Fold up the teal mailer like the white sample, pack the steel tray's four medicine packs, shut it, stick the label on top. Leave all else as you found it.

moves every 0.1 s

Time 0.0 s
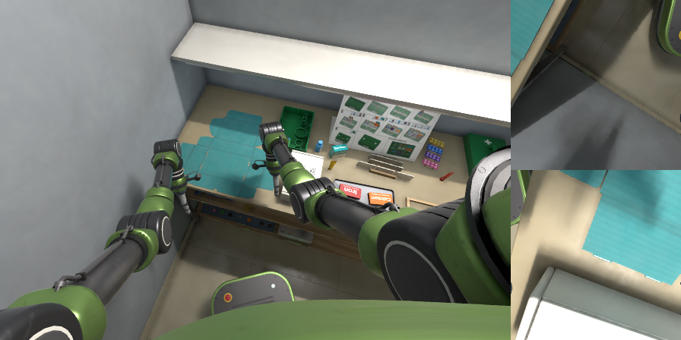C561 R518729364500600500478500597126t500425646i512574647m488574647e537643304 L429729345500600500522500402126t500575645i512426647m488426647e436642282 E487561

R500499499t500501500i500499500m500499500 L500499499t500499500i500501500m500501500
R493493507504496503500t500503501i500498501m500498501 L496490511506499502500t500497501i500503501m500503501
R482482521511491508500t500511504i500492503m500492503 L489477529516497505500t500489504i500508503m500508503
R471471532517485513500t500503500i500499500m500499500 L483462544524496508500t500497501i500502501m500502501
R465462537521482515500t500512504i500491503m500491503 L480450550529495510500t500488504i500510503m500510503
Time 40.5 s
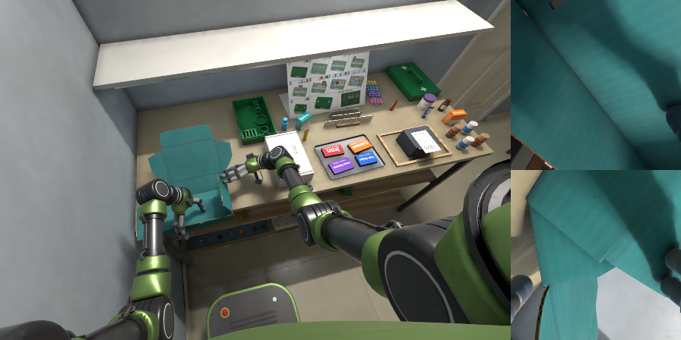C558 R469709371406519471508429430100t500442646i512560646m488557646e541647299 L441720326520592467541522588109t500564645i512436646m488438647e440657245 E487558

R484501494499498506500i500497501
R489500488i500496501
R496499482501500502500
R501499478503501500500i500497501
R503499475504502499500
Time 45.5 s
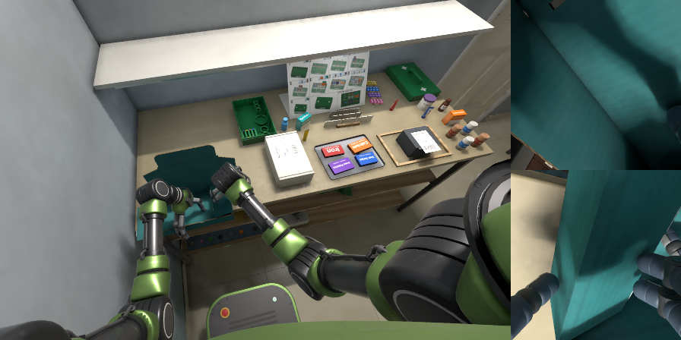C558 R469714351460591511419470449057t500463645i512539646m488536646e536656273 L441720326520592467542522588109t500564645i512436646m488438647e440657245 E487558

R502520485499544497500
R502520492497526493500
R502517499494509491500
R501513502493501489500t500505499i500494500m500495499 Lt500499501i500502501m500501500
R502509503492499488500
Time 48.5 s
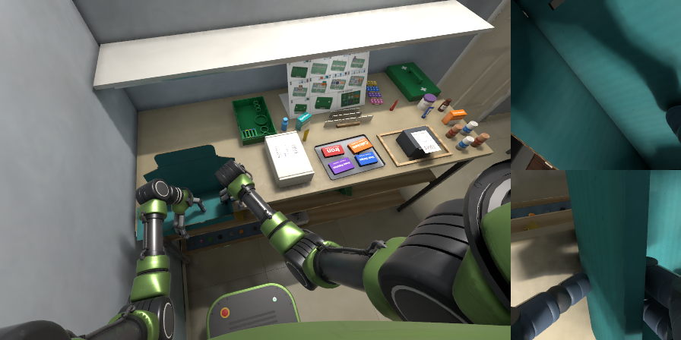C558 R474722349461592501410462478010t500488642i512515646m488516646e534654278 L441720326521592467542522588108t500563645i512438646m488439647e441657245 E487558

Rt500514494m500484494
Rt500514494i500487495m500484494
Rt500515493i500487495m500484494
Rt500516492i500488495m500485494
Rt500517492i500487495m500484493
Rt500518491m500484493
R500497500t500519490i500486494m500483492
R500496499
Rt500520489i500485493m500481491
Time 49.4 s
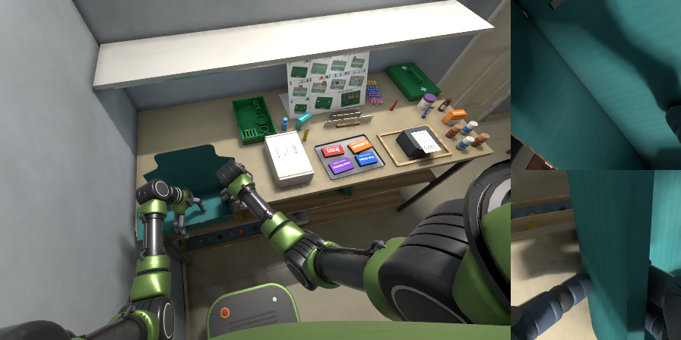C558 R474722349461592501410462478004t500490642i512511645m488512646e534654278 L441720326521592467542522588108t500563645i512438646m488439647e440657245 E487558

hold
Rt500522488i500484493m500480491
hold
Rt500524487i500483492m500479490
R500497499t500525486i500482491m500478489
R500497499500500499500
R499498499501500494500t500526484i500481490
R499499499503500487500 L501511493
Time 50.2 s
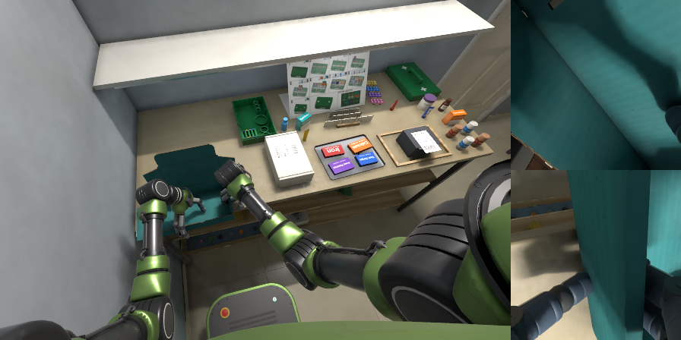C558 R474722349464593502409465478003t500490642i512510645m488511646e533654278 L441720326521592467542522588108t500563645i512437646m488439647e440657245 E487558

R498500500504500482500 L501505493
R501501500505500481500 L503499494
R512501503504500486500 L514498498t500500501i500500501m500498500
R526501507 L528499502t500499500i500499500
R541501510 L541500507t500499501
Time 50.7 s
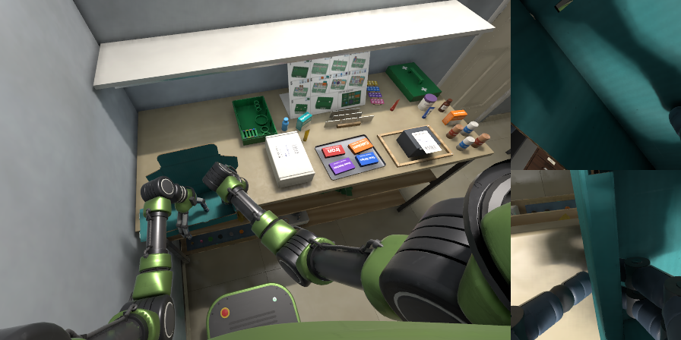C559 R478722350481598506404484476003t500490642i512510645m488511646e530653279 L445719325519591464541526587111t500566645i512437647m488438647e442657245 E487558

R550501512500501499500i500482492m500478489 L550500510t500498501i500499500
R555501513 L554501511497501501500
R555501513 L554501512t500497501
R551501513 L550502511
R544501511t500519490i500487495m500484493 L543502509t500496501
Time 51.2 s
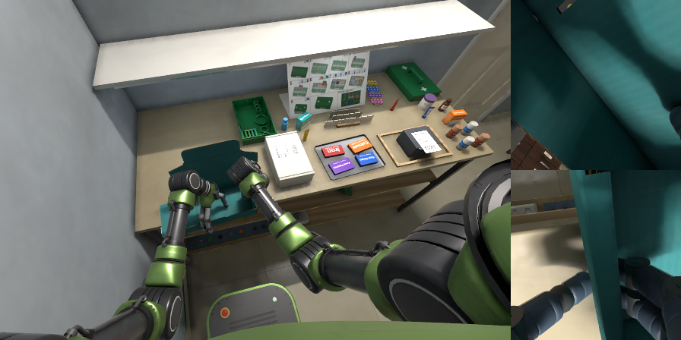C559 R498722355482598506404484477003t500491642i512510645m488511646e538655276 L465719331518591462542528586113t500566645i512436647m488437647e444656250 E487558

R530501507t500506498i500496499m500495499 L530502505
Rt500499500i500501500m500501500
Rt500498500i500502500m500502500 Lt500496501
Rt500496500i500502500m500502500 Lt500496501i500501500
Rt500496500i500503499m500503499
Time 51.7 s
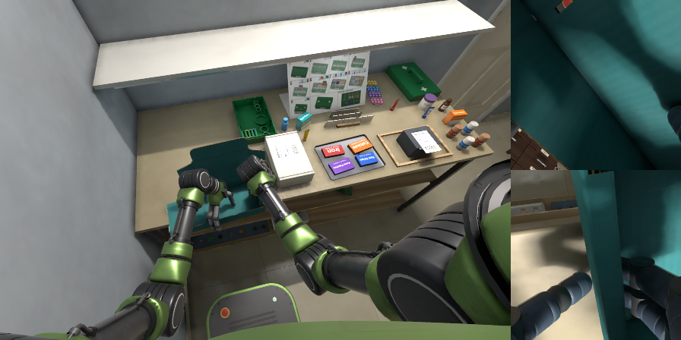C559 R504722357482598506404484477010t500488643i512514646m488515647e540656275 L471719332518591462541528587111t500565645i512436646m488437647e446656252 E487558

Rt500497500
Rt500499500i500502499
R501496499i500501500 L500502498499501501500
R501483499499500499500 L500502498i500502500
R501468499498500498500t500497501i500502501m500502500
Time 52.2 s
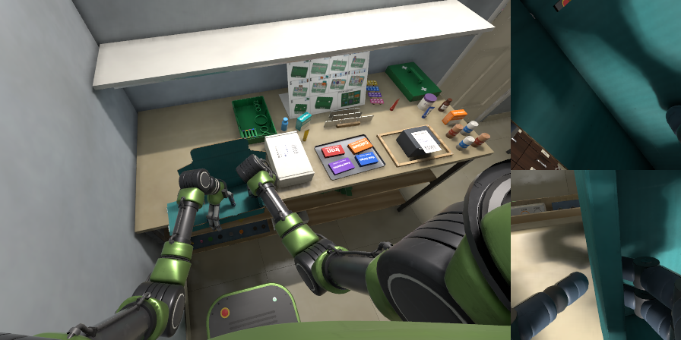C559 R504720356483598506404485477014t500486643i512516645m488517646e540656274 L471719332518591462542528586110t500564646i512436646m488437647e446656252 E487558

R502456500497500497500t500496502i500502501m500502501
R503452500495499497500i500502501
R508460502494499498500t500497502i500502501m500502501 Li500501501
R511472503494499499500t500497501i500502501
R512487503 Lt500499500
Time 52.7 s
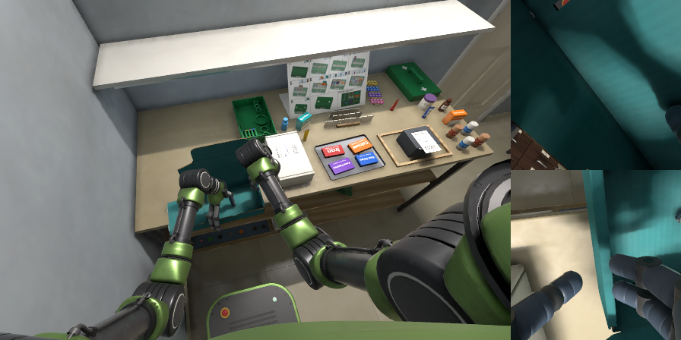C559 R506706357486599501404486477021t500481645i512519646m488520647e539655277 L471719332518591462542528586110t500563646i512436647m488437647e446656252 E487558

R509499501t500498500
R505506500i500501500
R502509499 Lt500500501
R501507500 Lt500501500
hold
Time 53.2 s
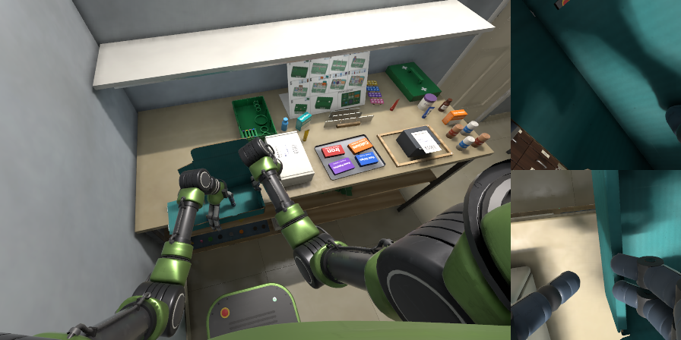C559 R508707357486599499404486477023t500479645i512520647m488520647e539655278 L471719332518591462542528586110t500564646i512437647m488437647e446656252 E487558

R500502499
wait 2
R500503499 Lt500501500i500501500
R500506499
R500508499i500501501
R500510499 Lt500501500
